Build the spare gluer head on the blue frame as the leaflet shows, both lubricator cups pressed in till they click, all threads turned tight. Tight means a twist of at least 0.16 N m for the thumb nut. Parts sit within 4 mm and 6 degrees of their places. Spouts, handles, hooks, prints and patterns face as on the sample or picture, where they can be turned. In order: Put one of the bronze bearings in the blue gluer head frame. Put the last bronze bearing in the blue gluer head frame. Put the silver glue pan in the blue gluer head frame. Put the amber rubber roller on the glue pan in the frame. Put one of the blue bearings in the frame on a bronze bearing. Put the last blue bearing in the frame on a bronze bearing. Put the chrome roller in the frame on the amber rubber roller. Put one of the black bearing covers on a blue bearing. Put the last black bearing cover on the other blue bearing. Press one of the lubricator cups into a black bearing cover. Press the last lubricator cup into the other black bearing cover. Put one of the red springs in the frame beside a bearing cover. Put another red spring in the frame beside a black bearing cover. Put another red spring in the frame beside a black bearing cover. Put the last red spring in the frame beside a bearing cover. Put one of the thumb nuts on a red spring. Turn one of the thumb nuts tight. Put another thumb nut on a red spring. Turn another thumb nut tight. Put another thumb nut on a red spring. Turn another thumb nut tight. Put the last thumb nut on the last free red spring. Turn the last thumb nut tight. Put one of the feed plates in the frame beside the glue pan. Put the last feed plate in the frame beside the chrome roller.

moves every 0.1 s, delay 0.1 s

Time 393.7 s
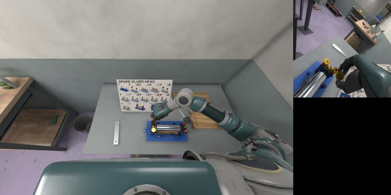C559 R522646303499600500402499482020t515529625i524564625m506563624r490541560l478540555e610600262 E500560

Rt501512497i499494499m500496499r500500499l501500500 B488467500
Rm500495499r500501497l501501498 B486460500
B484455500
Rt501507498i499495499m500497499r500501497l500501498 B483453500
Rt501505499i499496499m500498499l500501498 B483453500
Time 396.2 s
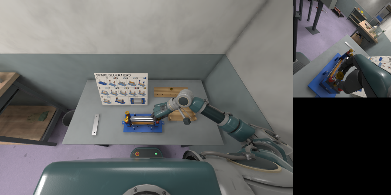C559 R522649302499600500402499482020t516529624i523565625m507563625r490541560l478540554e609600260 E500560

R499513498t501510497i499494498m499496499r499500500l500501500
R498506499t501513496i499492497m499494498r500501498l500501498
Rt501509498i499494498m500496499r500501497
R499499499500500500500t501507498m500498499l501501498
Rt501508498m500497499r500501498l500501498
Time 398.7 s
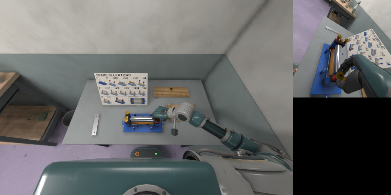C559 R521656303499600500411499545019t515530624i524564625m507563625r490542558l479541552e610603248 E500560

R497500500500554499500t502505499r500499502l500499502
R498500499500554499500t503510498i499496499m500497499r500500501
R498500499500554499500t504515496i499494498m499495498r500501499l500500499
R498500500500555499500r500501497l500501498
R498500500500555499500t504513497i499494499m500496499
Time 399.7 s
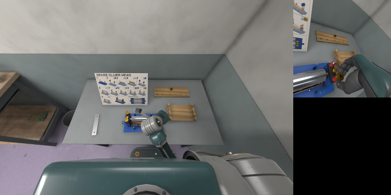C559 R522657304499600501573500569020t513528625i523563625m506562624r490543558l478541552e550633218 E500560

R498500500t502499500i500503500m500502500
Rt501498500i500503500m500502500
R499500500500500500500t501494499i500506500m500507500r500499502l501499502
Rr500498503l501498503
Rt500497500r500499503l500500503
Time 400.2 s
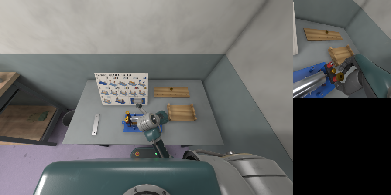C559 R522657304499600501581500559030t515523624i523569625m506568625r490542560l478540554e541634219 E500560

Rl500500503
R499500500500497500500m500501501r500500502
R499500500500479500500r500500502
R499500500500458500500r500500502l501500501e561495495
R500501499500445500500r500500502
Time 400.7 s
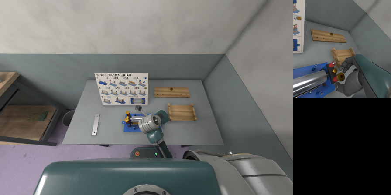C559 R522657304499600501568500573035t515521624i523571625m506572626r490541563l478540558e546634218 E500560

R500501499500442500500r500500502l500500501e589480508
R499500499500442500500l500499501
R498499500500442501500r500499501
R497499500500441501500
R498500500500441501500
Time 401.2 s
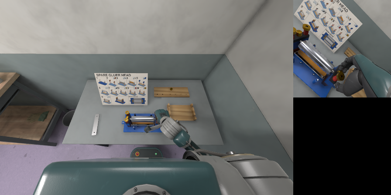C559 R521657303500600500462500593035t515521624i523571625m506572626r490540566l478539559e595618230 E500560

R499500499500443501500
R500499500500445501500
R499499500499446501500
R499499500499447501500t500501500i500501501m500499500
R499499500500446501500t500505500i500496501m500494500e496491540
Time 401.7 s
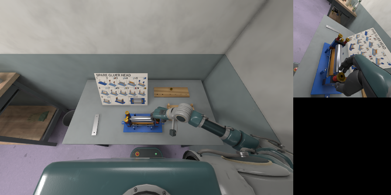C559 R521658302501600500404501528035t515521624i523571625m506571626r490540566l478539559e611601252 E500560

R499499499500444501500t500505500
R498499499499442501500t500505500i500493500m500494500
R499499499499441500500t500504500
R499499499499441500500t500504499i500496499m500497499
R499498499500442500500t501515496i499492498m500493497r500501498l501500498
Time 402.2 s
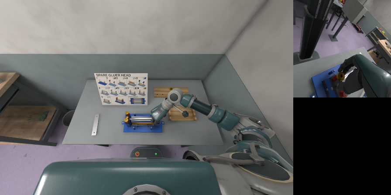C559 R521657302500600500425500434022t515527625i523564626m506564626r490540566l478539559e604601273 E500560

R498499499500470500500t502520494i499490497m500491496r500500497
R498499499500515499500t502521493i498489496m500491496r500500497l501501497
R499499498500547500500t500519493i498489496m500494497r500500497
R500499498500557500500t500517494i499490497m500494498r500500497l500500498
R499499499500558500500t502515496i499492498m500495499r500500497l500500498
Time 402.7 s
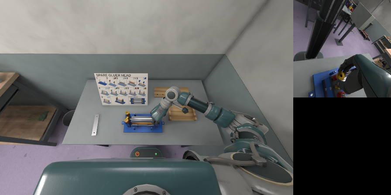C559 R521657302500600500422500437017t514530624i523563625m506561624r490540562l479540556e601601276 E500560

R498499499500558500500t504513497r500500497l500500498
R498499499500556500500t504511498i499494499m500496499r500501497l500501498
R499500499500553500500t503508498i499495499m500497499l500501498
R498500499500552500500t503505499i499497499m500499500
R498500499501552500500t503504499r499502500
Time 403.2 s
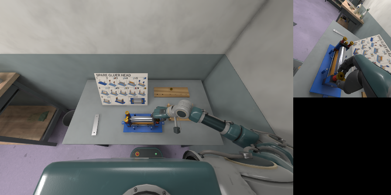C559 R521657303500600499405501530018t514529624i524563626m506561625r490541558l478541552e612598256 E500560

R498500499501553500500t503503499i499498499m500499500r499501501l500500501e478534452
R498500499501556500500m501500500r500500502l500499502
R499500499501558500500t503503500i500499500m500501500r500499503l501499503
R499500499500559499500r500499503
R499500499500559499500t503508499i500497499m499497499r500500501
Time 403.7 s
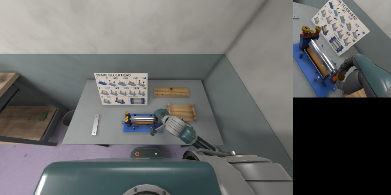C559 R521657303498600500471500596020t514528624i524563626m506563625r490541560l479540555e598616232 E500560

R499500500500559499500t503506499m500497499r500501499l500500499e414536473
R500500500500559498500t501504499i500498499m500497499r500500499l500500499
R500500500500559498500t499500500i500500501m500499500l501500500e414519496
R500500499500549499500t499499500i500502501m500501500r500499501l500500501
R500500499500509499500t499498500i500502500m500502500r500500501
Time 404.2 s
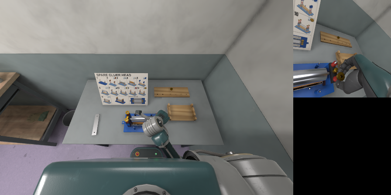C559 R522657304499600501567500574021t515528625i524563626m506564626r490541560l479540555e556633220 E500560

R500500499499467499500t500497500i500503500m500502500e546494499
R501500499500446499500t500497500i500504500m500502500
R500500500500442500500t500494500i500508500m500506500r500500501l501500501e587477513
R498500500500442501500t500496500r500500502l500500502
R497499500500442501500t500498500i500504500l500500502
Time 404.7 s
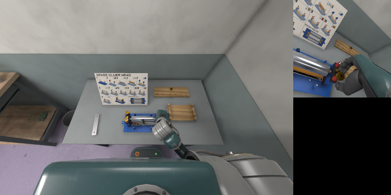C559 R521657304500600500509500600032t515522625i524570626m506569626r490541562l479540556e574628222 E500560

R496499500500442501500r500500502l500500502
R497499500500442500500r500500502
R498499500499444500500r500500502
R499499500499446501500l501500501
R500499500500448502500r500499501
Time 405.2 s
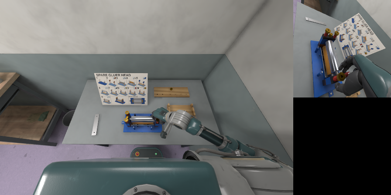C559 R521657303501600500420501560035t515521625i524572626m506571626r490541565l478540558e608606244 E500560

R500499500500449501500t500502500i500498500m500499500l500499501
R499499500500448501500t500506500i500493500m500494500
R497499499499445501500t500506500e485503539
R497499499499442501500t500506500i500494500m500494500
R497499499499441500500t501506499i499496499m500497499
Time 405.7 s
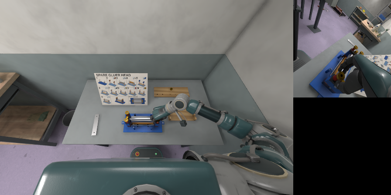C559 R521657302500600500404500471024t515527625i524566626m506566626r490540566l478539560e610597265 E500560

R498499499500441500500t502517495i499492497m500492497r500501498l501501498
R498499499500441500500t500502500i500499500m500499500r500501500l501500500
R498498499499470500500t499501500r500500501
R498499499499514500500l500500501
R500500498500546500500
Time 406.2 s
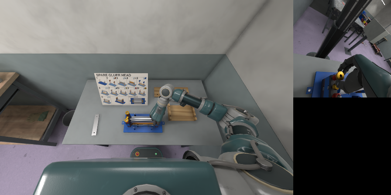C559 R522657302500600500451500413021t516528625i524565626m506563626r490540566l479539559e597601283 E500560

R500500498500556500500t499503499
R499500499500558500500i499499499
R498500500500558500500t501504499
R498499501501556500500
R498499500501552500500t501503500m500498499
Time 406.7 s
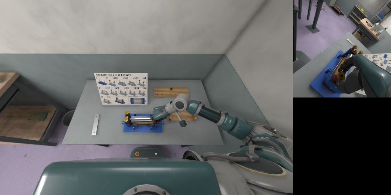C559 R521657302500600499400500494020t514529624i523564625m506565626r490540566l479539560e610597264 E500560

R498499500501549500500t502503500i500499500
R497500499500549500500m500498499
R497500499500550500500t502504499i500498500
R498500499501554500500t503504499m500499500e468542451
R498500499501557500500
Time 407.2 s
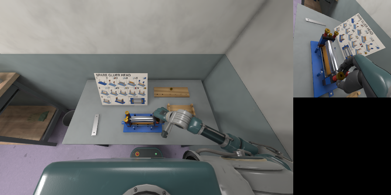C559 R521657303500600499432500574020t513529625i524564626m506563625r490540566l479539560e610603246 E500560

R498500499500559499500m500501500
R498500499500559499500t504505499
R498500500500559499500e418540470
R499501500500558499500t504504499i500501500m500502500
R498500500499558499500t504497499i500507499m500507500
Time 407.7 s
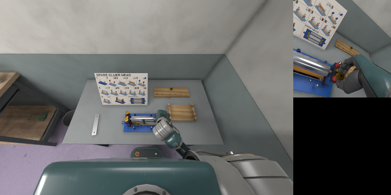C559 R521657303498600501529500596020t514529625i524564626m506564625r490540566l479539560e577628224 E500560

R498500500499556499500t504496499i500509499m500507500e419516502
R497500500499538499500t503496499i500506500m500505500
Rt499496500
R499500499499503499500t497497500
Rt497498501
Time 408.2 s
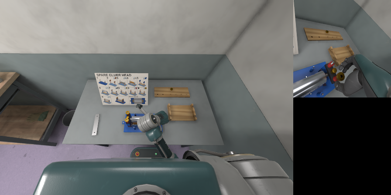C559 R522657303499600501581500559034t517523624i524572625m506571625r490540566l479539560e548634222 E500560

hold
hold
hold
hold
R499501500
hold
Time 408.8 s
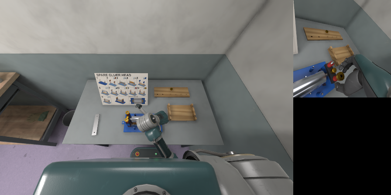C559 R522657303500600500581500559035t515522625i524572625m506571625r490540566l479539560e547635223 E500560

hold
hold
R499499500500477500500
R499499500500454500500e565491496
R500499499501443500500
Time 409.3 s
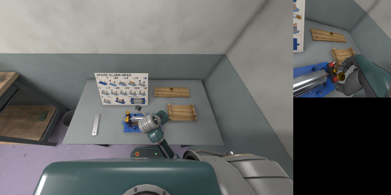C559 R522657303500600500567500574035t515522625i524572625m506571625r490540566l479539560e551634222 E500560

R500499500500442501500e587474511
R498499500500441501500
R497499500500441501500
R497499500500441501500
R498499500500442501500
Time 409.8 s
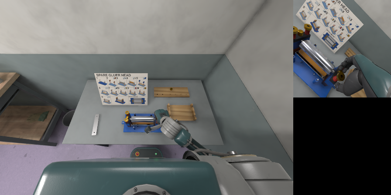C559 R521658303500600500470500595035t515522625i524572625m506572625r490540566l479539560e592621230 E500560

R499499499500444501500
R499499499500446501500
R500499500500448501500
R500499500500449501500
R500499500499448501500t500506500i500495500m500495500
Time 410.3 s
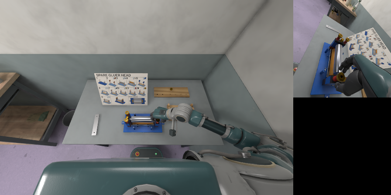C559 R521658303501600500404501529035t515522625i524572625m506572625r490540566l479539560e612598254 E500560

R498499499499445501500e486502538
R498498499499443501500t500506500i500495500m500495500
R498498498500441501500t500502500m500498500
R498499498500441500500t501509498i499496499m500496499r500500499l500500499
R498499498500441500500t502521493i499490497m500490496r500500497l500500497
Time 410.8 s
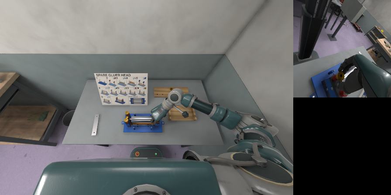C559 R521657302500600501423500436023t515528625i524566625m506566625r490540566l479539560e605598274 E500560

R499499499499466500500t503532487i498485495m499486494l501500497
R498499499499510500500t502533486i498486495m499486494r500500497
R498499498500544500500i498485495m499486494r500500497l501501498
R498499498500557500500t501530487r500500497l500500498
R497499499500559500500t501527489i498488496m500488495r500500497l500500498
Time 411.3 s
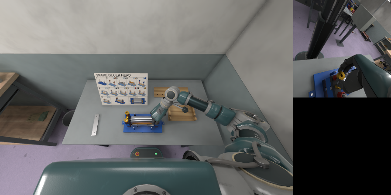C559 R521658302500600500418500443016t516531624i524562624m506563624r490540561l479540555e604599274 E500560

R497499500500559500500t501521492i498492497m500491496r500500497l500500498
R497499500500556500500t500515495i499495499m500494498l500501498
R498499500501552501500t500511497i500497500m500496499r500501498l500501498
R498499500501550501500t500509498i500499500m500498499l500501498
R497499500501549500500t500507498i500500499m500498499r499501499
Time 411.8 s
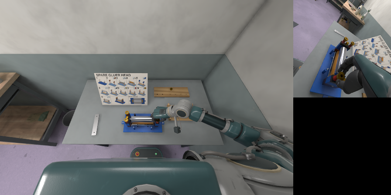C559 R521658303500600499404500528018t515530624i524563625m506563625r491541558l479541552e613596259 E500560

R497500500500550500500t501505499i500501500m500499500r499502499l500501500
R498500500501553500500t502507499i499500500m500498500r500501500l500500501
R499499500501556499500t503513496i499497499m500496498r500501501
R499499500501558499500t504521494i499493498m499492497
R499500501500559499500t504518494m499493497r500501499l500500499
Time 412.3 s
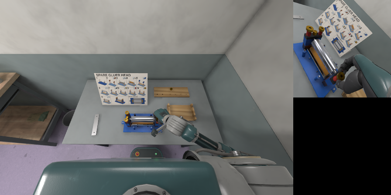C559 R520658303499600499465500594019t515530624i523563625m506564625r490542558l478541552e602612238 E500560

R499499501500559499500t504519494i499493498m500492497
R499499501500559499500t503516495i499495498m500494497e417535481
R500500500500559499500t501506498i500498499m500498499
R499499500500556499500t500499500i500501500m500501500r500500501l500500501
R499499500499521498500t500499500e470506503
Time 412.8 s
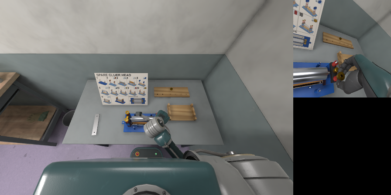C559 R521658303498600501564500577019t514529624i524563624m506563624r490543557l478541551e564632224 E500560

R499500500499477498500t500499500i500502500m500502500
R501500500500450499500t500498500i500502500m500501500e573484504
R500500499500443500500t500495500i500505500m500504500r500499501
R499500499500441500500t500494500i500505500m500505500r500500502l501499503
R497500500499441500500i500504501m500505500r500498505
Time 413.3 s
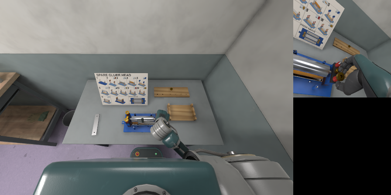C559 R521658304500600501516499599028t514524624i524568625m506568625r490542558l478541552e576629226 E500560

R497500500499441501500t501498500i500503501l500500503e574449539
R497499500499442501500r500500503l500500503
R499500499500444501500t500501500r500500502l500500502
R499499499500446501500r500500502l500500502
R500499500500448501500
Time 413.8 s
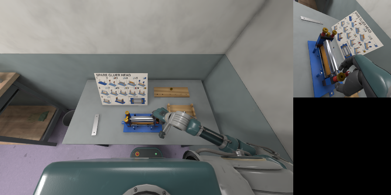C559 R520658302501600500418501557035t515522624i524571626m506572625r490541564l478540558e612601250 E500560

R499499500500450501500r500500502
R499499500500450501500t500504500i500496500m500497500r500499501l501499502
R498499499499448500500t500505500i500494500m500496500r500499501
R498499499499445500500i500494500m500496500
R498499499499443501500t500504500i500496500m500496500
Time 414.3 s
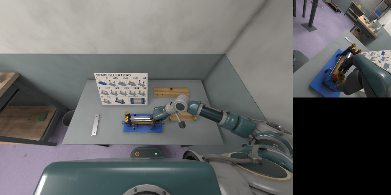C559 R521658303501600500402501480027t515526624i524567626m506569625r490540566l479539560e612594266 E500560

R498499499499442501500t500504500m500496500
R498499498500441500500t500504499i500497499m500498500l500500499
R498499499500451500500t501517495i499490497m500494497r500500498l500500498
R498499499499491500500t503528489i498485495m500489495r500500497l501500497
R498499499499532500500t502530487i497485494m500488494r500500497
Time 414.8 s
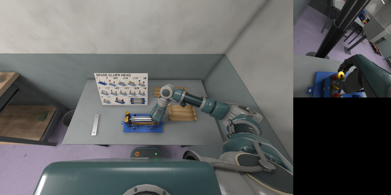C559 R521658302500600500456500410018t516530624i524563625m506564624r490540565l479539558e598598285 E500560

R498499498500554500500i497484494m499488495r500500497l501500497
R497499498500558500500t502527490i497485495m499488496r500500497
R497499499500557500500t503524491i497487496m500490496r500500497l500500498
R497499500500555500500t504519494i497490497m501493498r500500497l500500498
R497500500501551500500t504513496i498493498m500496499l500500498
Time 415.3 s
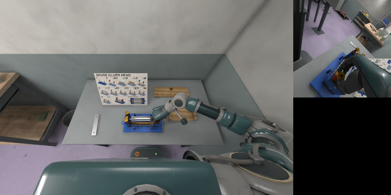C559 R521658303500600499400500493016t514531624i524562625m506563624r491540560l479539554e612594265 E500560

R498500500501548500500t503509498i499495499m500498500r500501497l500501498
R498500500500548500500t502507498i499497499m500499500l500501498
R498500500500549500500t501505499i499497499m501500500r499501499
R498500500500551500500t501503499i499498499m500501500r499502500l500501500
R498500500501554499500t502504499r499501501l500500501e467546454
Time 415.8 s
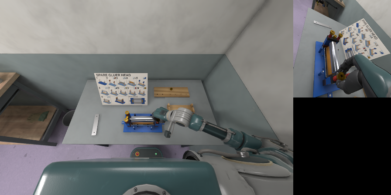C559 R521658303499600499424500565019t514529624i524562625m506564625r490541557l479540552e613599252 E500560

R499500501501557499500t502508498m500499499
R500500500500559499500t503513497i499496499m500496499
R500501500500559499500t503520494i499493498m500493498r500501500l500501500
R500501500500559499500t504522493i499491497m500492497r500501499l500501499e421542476
R500500500499559499500t502514496i499494498m500495498
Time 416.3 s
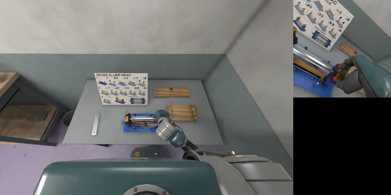C559 R521658303498600501515500599018t515530624i524561625m506563624r490542558l478541553e587624230 E500560

R500500500499559499500t500503500i499499500m500499500r500499500l500499500e418525496
R499500499499552499500t500499500i499501500m500501500
R499500499499531498500t500499500i500502500m500502500
Rt500498500i500503500m500503500
Rt500497500i500503500m500503500
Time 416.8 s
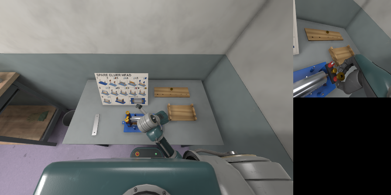C559 R522658303500600501581500558023t514527625i524564625m506566625r490541558l478540552e552635226 E500560

Rt500494499i500507500m500506500r500500502l501500502
Rt501495500m500504500r500499504
Rt501497500l501498503
Ri500502500m500501500r500498503l501498503
R499500500500484500500r500499503l501499503
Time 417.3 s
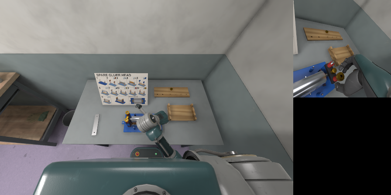C559 R522658303500600501581500559035t515521624i524571625m506571625r490540562l479539556e552635227 E500560

R499500500500461501500e554491498
R500500500500446501500r500500502l500500502
R500500499500442500500r500501501e583472509
R498499499500442500500r500501501
R497499500500442501500r500501501l500501501
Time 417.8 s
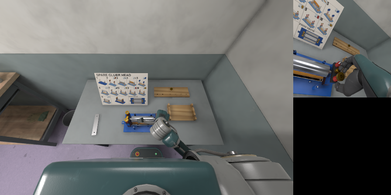C559 R521658303500600500518500598035t515521624i524572625m506571625r490540565l479538559e577628228 E500560

R497499500500441501500e573447535
R498499499500441501500
R499499499500444501500
R499499499499447501500
R499499500500450501500
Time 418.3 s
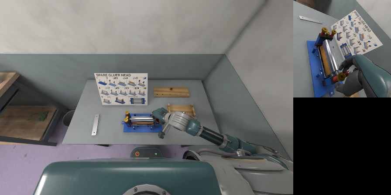C559 R520658303501600500425501566035t515521624i524572625m506571625r490540566l478539559e609604246 E500560

R500499500500451501500
R500499500500451501500t500503500i500498500m500498500
R499499499499449501500t500505500i500496500m500496500
R498499499499446501500i500496500
R498498499499444501500t500504500i500495500m500496500
